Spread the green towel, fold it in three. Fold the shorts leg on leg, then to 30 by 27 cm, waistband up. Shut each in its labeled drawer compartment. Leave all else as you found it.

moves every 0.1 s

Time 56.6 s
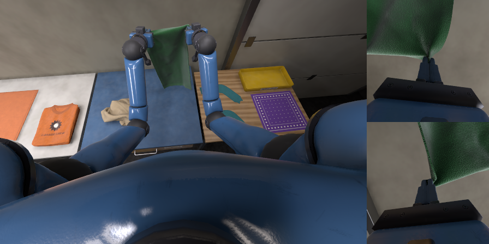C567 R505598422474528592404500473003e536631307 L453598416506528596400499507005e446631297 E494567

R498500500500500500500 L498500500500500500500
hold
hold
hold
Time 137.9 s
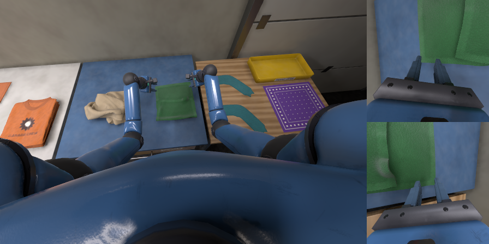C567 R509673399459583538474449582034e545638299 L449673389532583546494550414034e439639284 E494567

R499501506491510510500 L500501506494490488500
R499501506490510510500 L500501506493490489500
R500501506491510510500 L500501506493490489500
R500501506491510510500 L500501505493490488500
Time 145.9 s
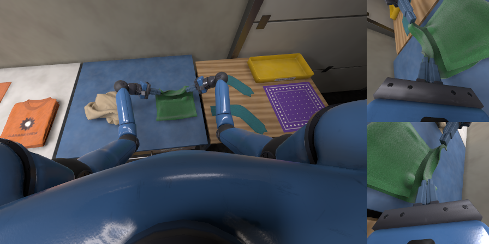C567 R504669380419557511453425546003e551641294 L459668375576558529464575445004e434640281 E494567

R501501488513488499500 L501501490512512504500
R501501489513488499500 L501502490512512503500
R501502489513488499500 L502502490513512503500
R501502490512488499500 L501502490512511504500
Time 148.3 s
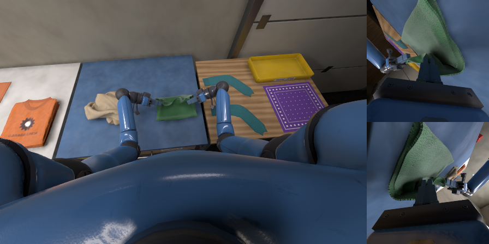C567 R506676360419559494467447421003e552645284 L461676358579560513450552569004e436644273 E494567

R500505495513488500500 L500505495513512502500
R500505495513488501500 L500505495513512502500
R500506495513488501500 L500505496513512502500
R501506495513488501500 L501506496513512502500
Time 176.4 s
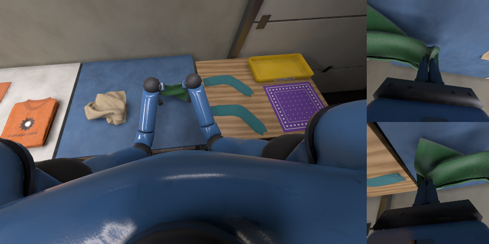C567 R506662381493583555401500488005e539644283 L459662376493583556401500489008e449645272 E494567

R503522472491500499500 L503522472490500499500
R503522472490500499500 L503523472490500498500
R503522472489500499500 L503522472489500499500
R503521472489500499500 L503521472489500499500
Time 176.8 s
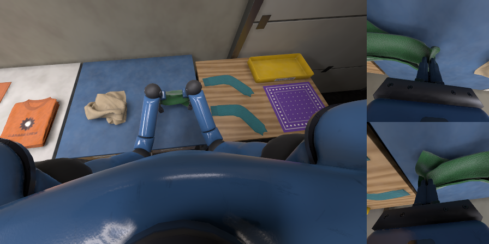C567 R508672369495591542401500488005e541646277 L460672363495591541401500489008e449646266 E494567

R503521472489500499500 L503521471489500499500
R503521471489500499500 L503520471489500499500
R504520471489500498500 L504520471489500499500
R504519470489500498500 L503520470489500499500
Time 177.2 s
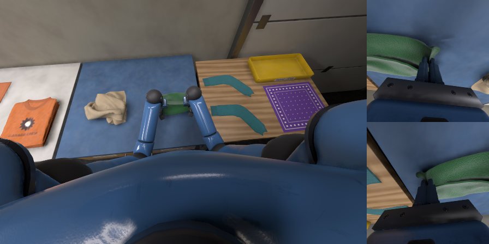C567 R509681356497597526401500488005e543647272 L462681350497597526401500489008e448648261 E494567

R503518471489500499500 L503518471489500499500
R503515476491500499500 L502514476491500499500
R502510483494500499500 L502510483494500499500
R501505491496500500500 L501506491
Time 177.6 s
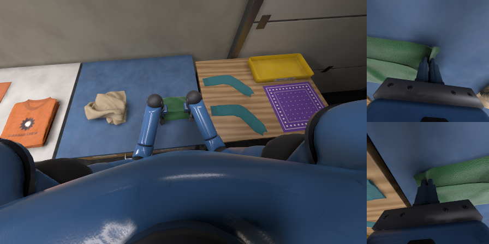C567 R510687346498599514401500488005e545648268 L463687341498599514401500489008e447648257 E494567

L500501498499500500500
hold
hold
R500500500501500500531 L500500500500500500528
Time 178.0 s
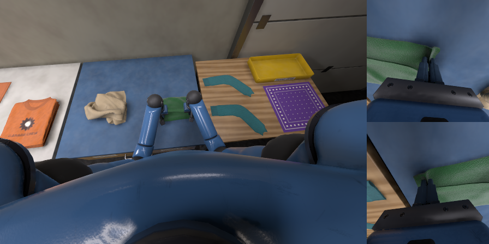C567 R510687346498599514401500488005e545648268 L463687341498599514401500489008e447648257 E494567

hold
hold
hold
hold
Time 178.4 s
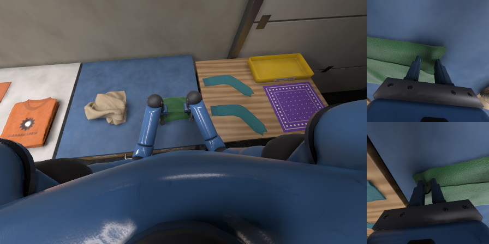C567 R510687346498599514401500488028e545648268 L463687341498599514401500489036e447648257 E494567

hold
hold
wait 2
R501498499 L500498498
R502497497 L499497497
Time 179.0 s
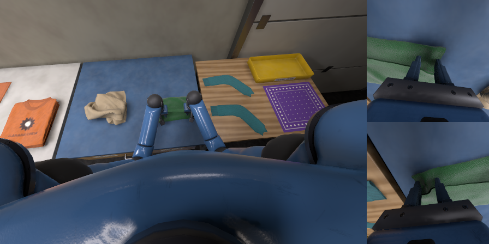C567 R511687346498599514401500488036e545648268 L463687340498599514401500489036e447648256 E494567

R503496495 L499496495
R504495495 L498495493
R504496494 L499497492500499500500
R503498493499500499500 L499499491499499500500
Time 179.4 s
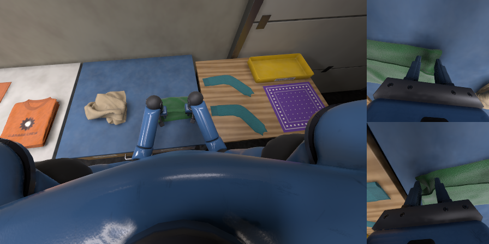C567 R512685344498599514401500488036e546649266 L462685338498599514401500488036e447649254 E494567

R502501492 L499500490498500500500
R502502492498500500500 L500501490498500500500
R502502493498500500500 L500503492498500500500
R501503495498500500500 L500504494
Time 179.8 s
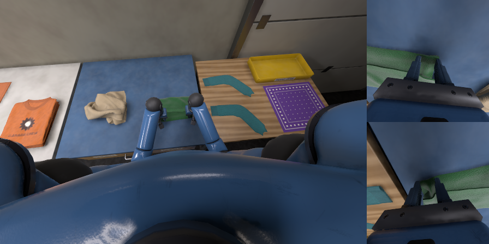C567 R513686341499599512401500488036e547649264 L462686334498599511401500488036e446649252 E494567

R501506496 L500505496
R500507498 L501507498
R500507499 L500507499
R500506500 L500505500
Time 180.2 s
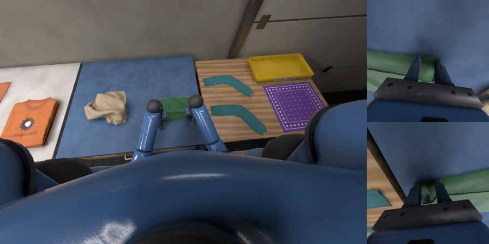C567 R513689340499599511401500488036e547649263 L462689332498599511401500488036e446649250 E494567

R500503500 L500503500
hold
hold
R499500500500500500494 L501500500499500500494
R499500500500500500490 L502500500499500500490
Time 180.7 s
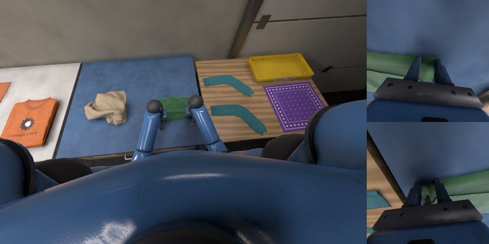C567 R513689340499599511401500488036e547649263 L462689332498599510401500488036e446649250 E494567

R498500500 L502500501
R498500499500500500490 L502500501501500500490
R498500499500500500493 L502500500501500500494
R498500500500500500490 L502500500500500500490
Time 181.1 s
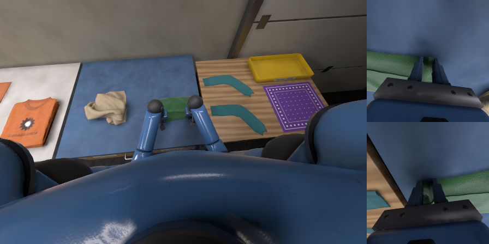C567 R512689339499599511401500488026e547649263 L463689333498599511401500488026e446649250 E494567

R498500500 L502500500
R498500500500500500490 L502500500500500500490
R498500500500500500492 L502500500
R497500499500500500492 L503500500
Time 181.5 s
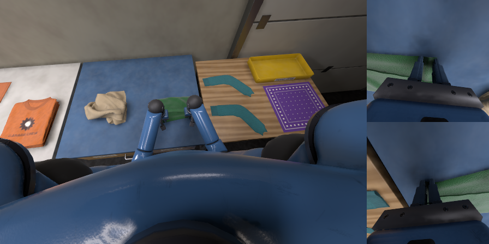C567 R511689339499599511401500488010e547649263 L464689333498599511401499488026e446649251 E494567

R498500499500500500495
R499500500500500500495 L501500501500500500491
L500500501500500500492
L500500500500500500495
